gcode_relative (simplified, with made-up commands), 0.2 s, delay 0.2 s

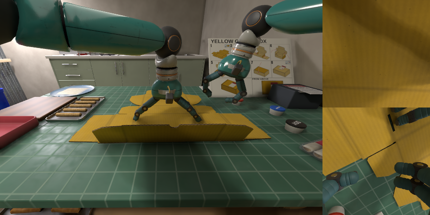R 606 -202 54, 8 24 -97, 34 91 25, 48, tips 0 -33 130, 12 32 131, -12 32 131. L 549 -18 -4, 5 -1 -100, 0 100 -1, 126, tips 0 102 125, 12 -103 128, -12 -102 128. Base. Head 0 26. Camera 193 0 219, 90 0 -43, 0 -100 0

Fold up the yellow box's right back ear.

T1 G91 G1 X6.0 Y0.3 Z-14.5 A0.0 B0.0 C0.0 S48.3
T2 G91 G1 X-0.4 Y0.1 Z-0.6
